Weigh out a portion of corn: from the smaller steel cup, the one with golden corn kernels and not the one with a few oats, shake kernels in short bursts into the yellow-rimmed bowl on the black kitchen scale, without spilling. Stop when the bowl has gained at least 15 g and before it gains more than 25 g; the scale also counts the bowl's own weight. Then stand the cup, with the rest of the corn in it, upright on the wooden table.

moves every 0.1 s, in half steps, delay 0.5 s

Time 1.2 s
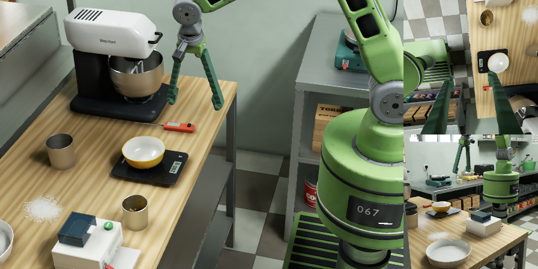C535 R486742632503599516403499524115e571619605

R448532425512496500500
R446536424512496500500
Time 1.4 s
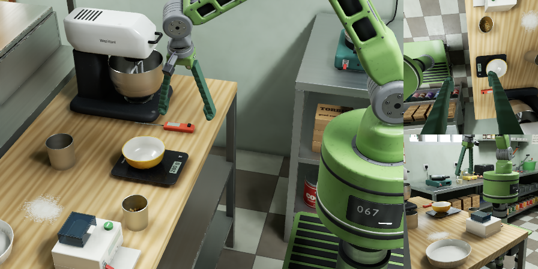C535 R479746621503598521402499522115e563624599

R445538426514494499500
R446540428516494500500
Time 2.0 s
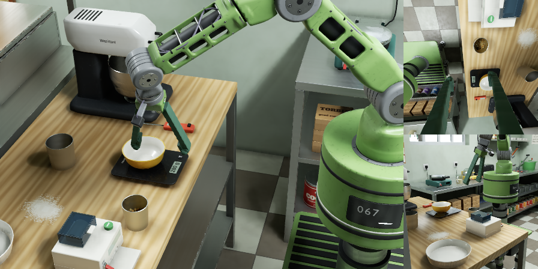C535 R461757595505593536401499517115e543641581

R459568459526490499500
R469568478526490499500
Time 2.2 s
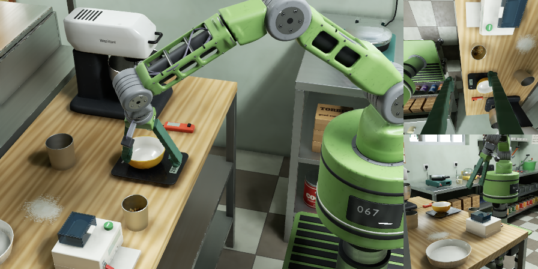C535 R455761587505590542401499515115e537650575

R482558495522492498500
R490548506512496500500
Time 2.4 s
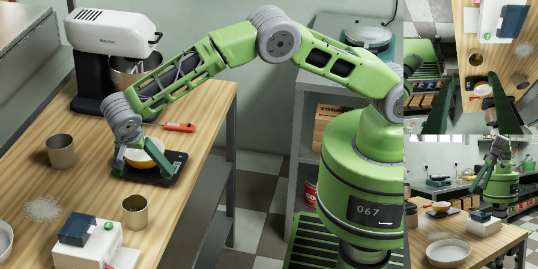C535 R449767580506587550401499512115e531663567

R493530508505498503500
R498514503
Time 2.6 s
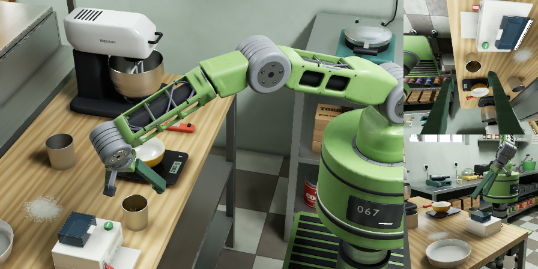C535 R444775575505581558400500509115e526678560

R500506500500498500500
hold
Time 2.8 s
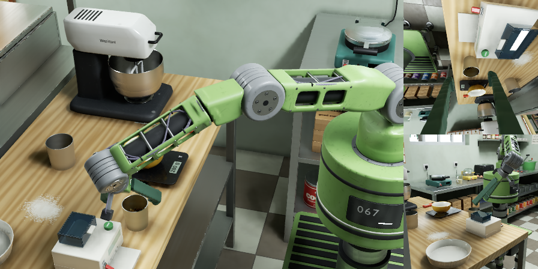C535 R443780574505577564400501507115e524686558

hold
hold
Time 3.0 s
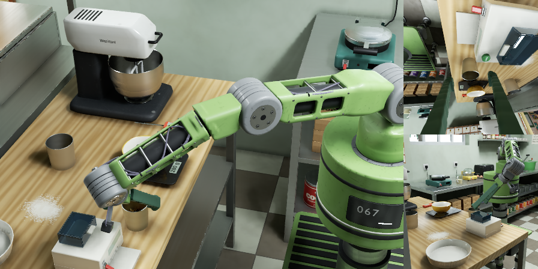C535 R442785575505575567400501507115e523694556

R501502503500500500490
R501522519
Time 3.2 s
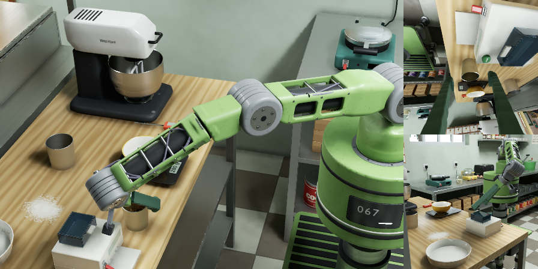C535 R442786575504574567400500506115e523695555

R505542537
R506558551
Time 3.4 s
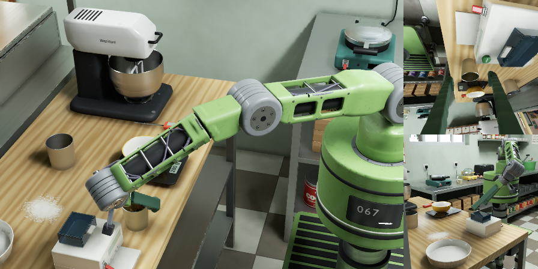C535 R442786575504574567400500506115e523695556

R505564556
R503560552
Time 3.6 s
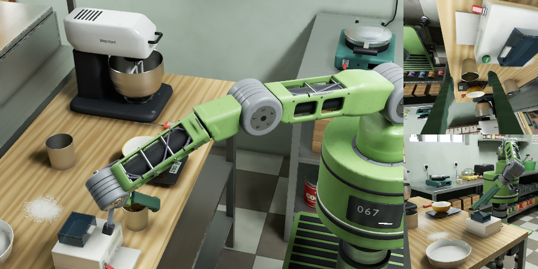C535 R442786575504574567400500506115e523695556

R502550545
R502538533
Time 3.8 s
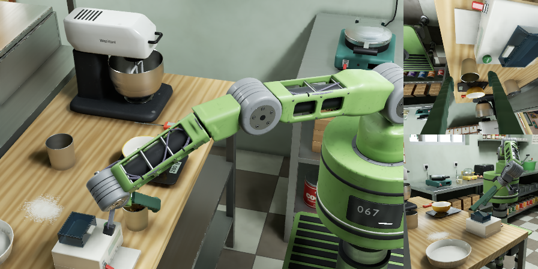C535 R442789578504574567400500506115e523695556

R501526523
R501514514
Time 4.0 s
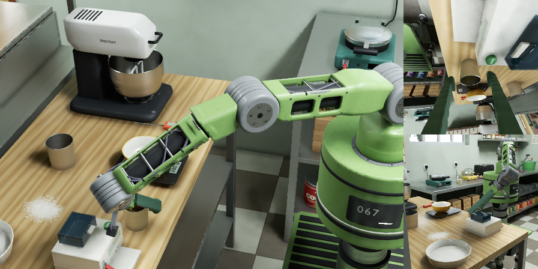C535 R443798586504574567400501506105e521695560

hold
hold
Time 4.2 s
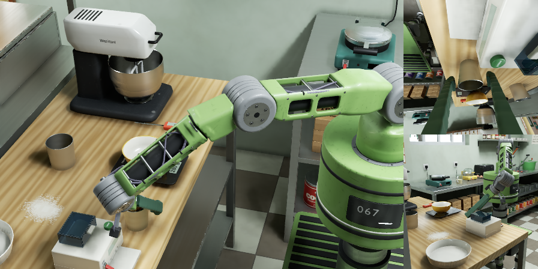C535 R443804591504574567400501506105e520697562

R499500497500500500460
R498500499500500500460
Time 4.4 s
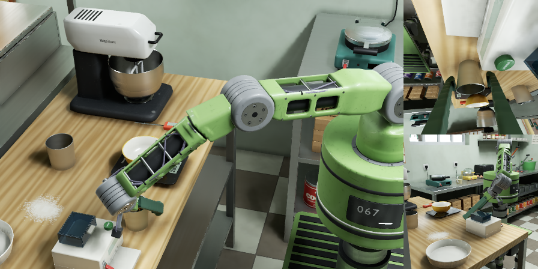C535 R443807594504574567400500506105e519697564

R500500500500500500460
hold
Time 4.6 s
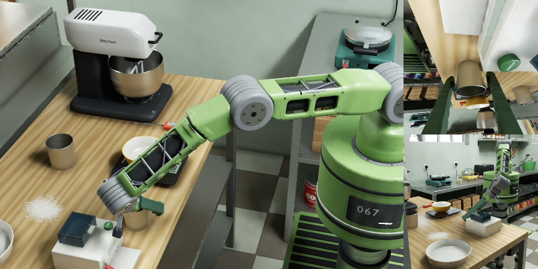C535 R443808595504574567400500506105e519697564

hold
R500500500500500500460
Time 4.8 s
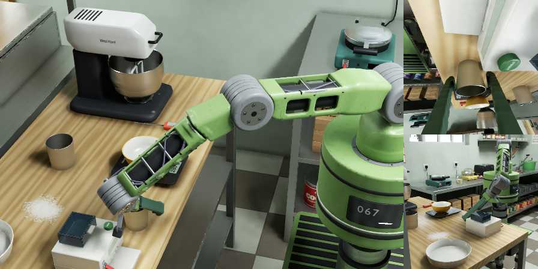C535 R443807594504574567400500506105e519697564

hold
hold
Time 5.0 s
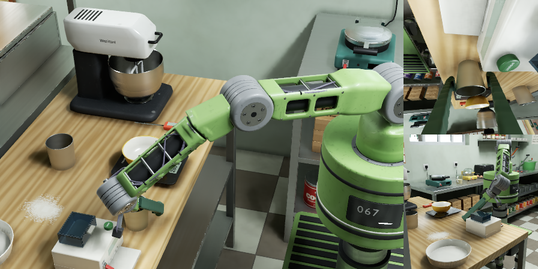C535 R443807594504574567400500506104e519697564

hold
hold
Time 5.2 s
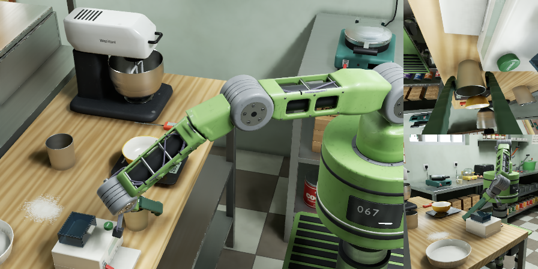C535 R443807594504574567400500506090e519697564

hold
hold
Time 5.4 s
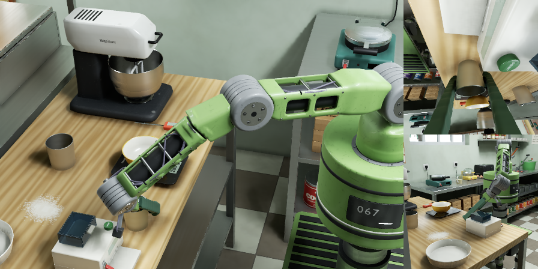C535 R443807594504574567400500506077e519697564

hold
hold
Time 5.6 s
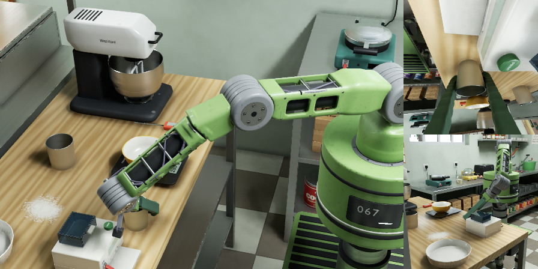C535 R443807594504574567400500506075e519697564

R500478500
R500452500497500501500
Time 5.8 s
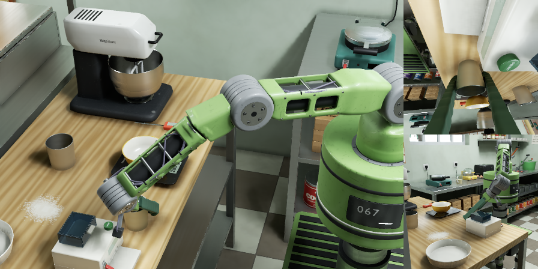C535 R443807594504574567400500506074e519697564

R500430504490502501500
R500424512481504501500
R498434520472508500500
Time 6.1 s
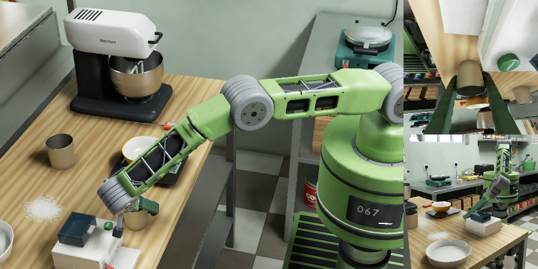C535 R443807594504574567400500506074e519697564

R498448529468510500500
R495462538467512502500
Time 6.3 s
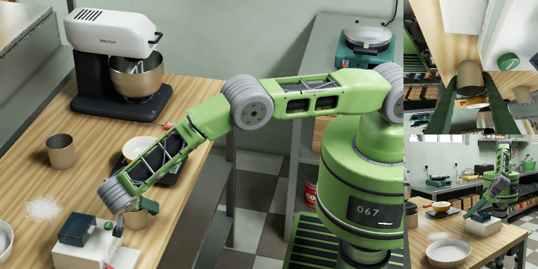C535 R443804594504574567400500505074e520692564

R493470544466512504500
R494478552466512504500
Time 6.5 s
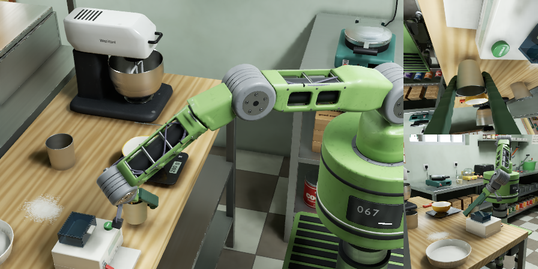C535 R443796595503577563400499506074e522682568

R494484556468512505500
R492494560467512506500
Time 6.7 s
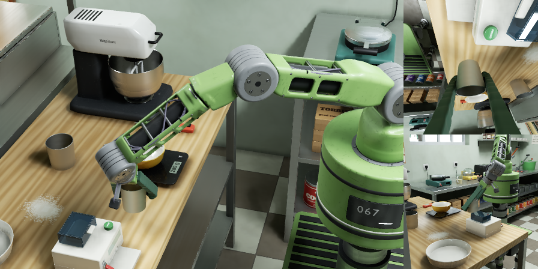C535 R443791597504582557400499508074e522678571

R492498560468512507500
R492500560468512507500
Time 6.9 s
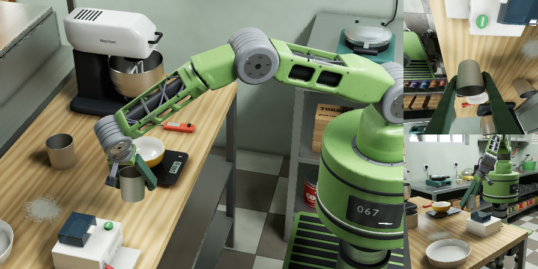C535 R442786602506590543401500514074e524668582

R493500558467510509500
R492502555467510509500
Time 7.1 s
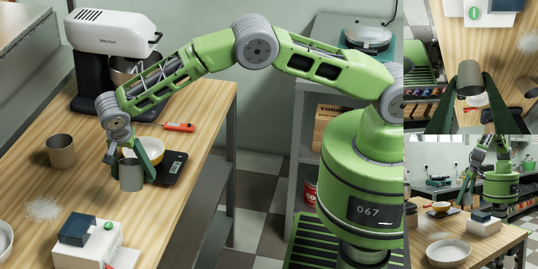C535 R442784608506595531402500518074e525665591

R491502552467512509500
R490506543468512512500
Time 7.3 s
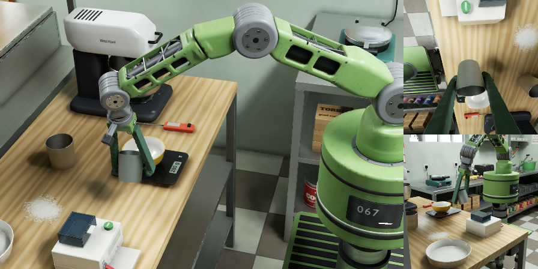C535 R441783615504598518403500523074e526663600

R490510534470512513500
R493508524470512513500
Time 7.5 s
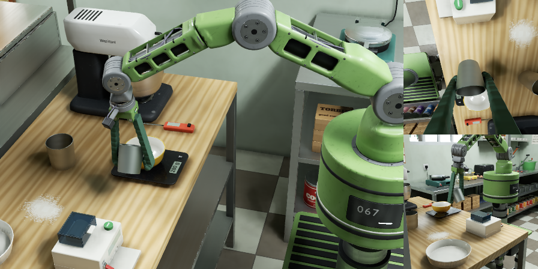C535 R440783621502600506404500527074e527663608

R494510515467510514500
R495512504467508514500
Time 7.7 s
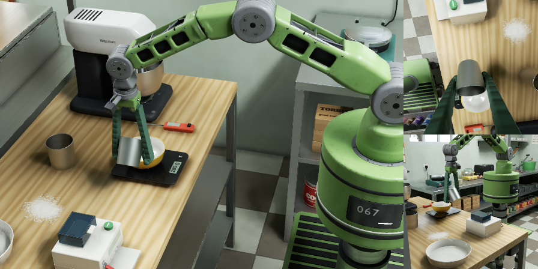C535 R439783627499600494405501531074e527664616

R495510497469506515500
R496506495474504513500
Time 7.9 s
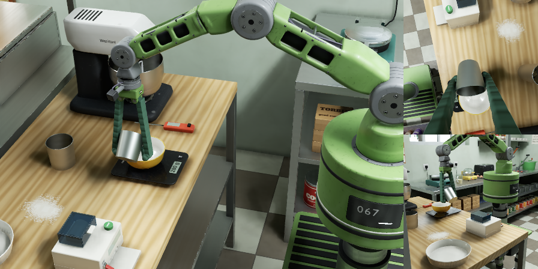C535 R438785632494598482406500535074e528666623

R499504497478500511500
R501504498482500508500
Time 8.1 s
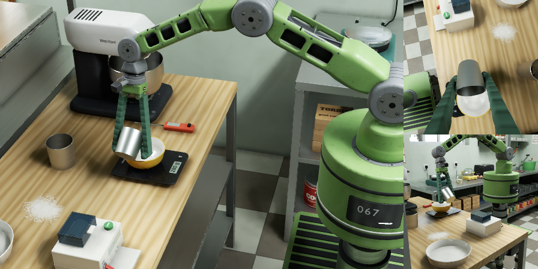C535 R437785634488595471408500539074e530667629

R498502499487500507500
R500500500494500503500
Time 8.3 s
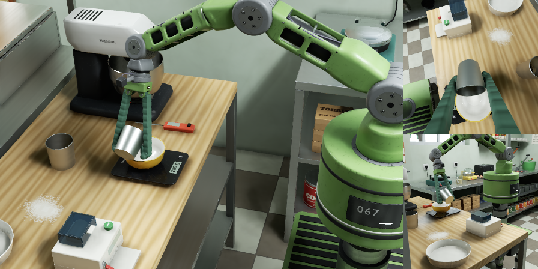C535 R437787635484591463409501541074e530669632

hold
hold
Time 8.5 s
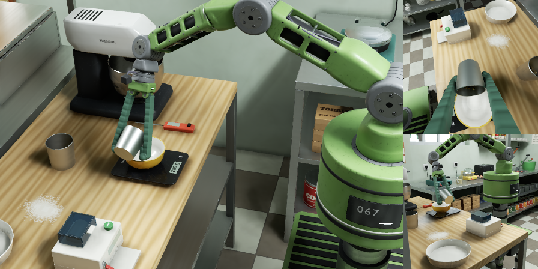C535 R436788634478585452410500543074e531672638

hold
hold
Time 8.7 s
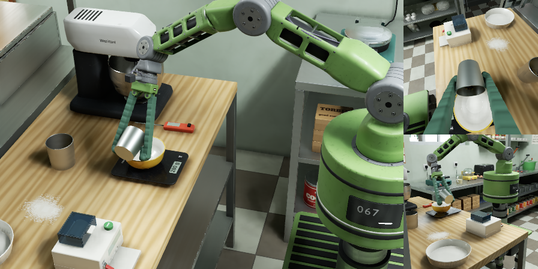C535 R436788634476582448409500542074e531673639

hold
hold
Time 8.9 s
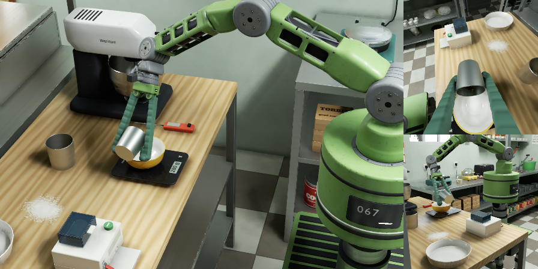C535 R436788634474580446410500543074e531674640

hold
R500500500
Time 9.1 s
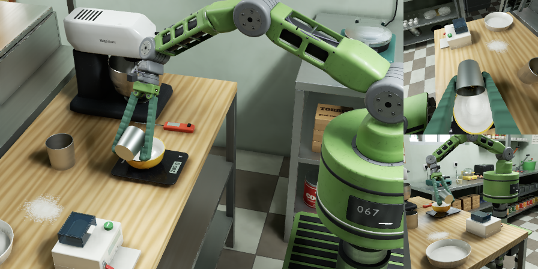C535 R436788634474580446410500543074e531674640

R501500498494500503500
R499502497481500510500
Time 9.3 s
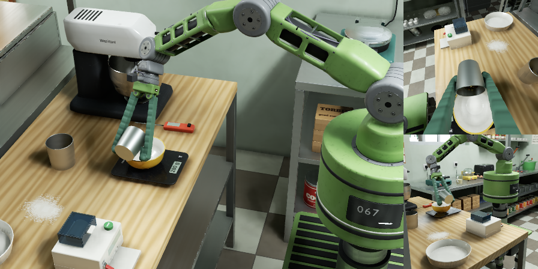C535 R436788634475580446409500543074e531674640

R505498512478500511500
R516488537485500506500
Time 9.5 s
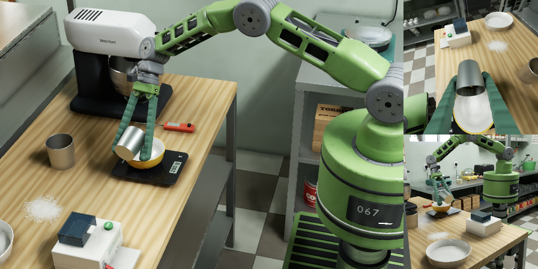C535 R436788634475580446409500543074e531674640

R513488526492500502500
R495504484495500502500
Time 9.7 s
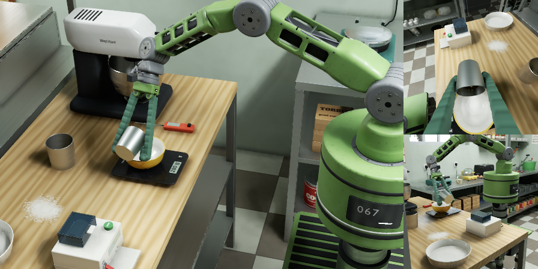C535 R436788634475580446409500542074e531674640

R489510478
R506496515
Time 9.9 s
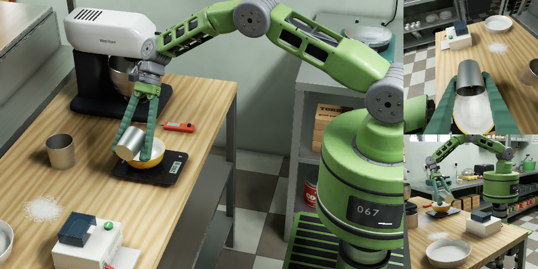C535 R436788634472574439409500542074e532678645

R510488524499500502500
R493502487
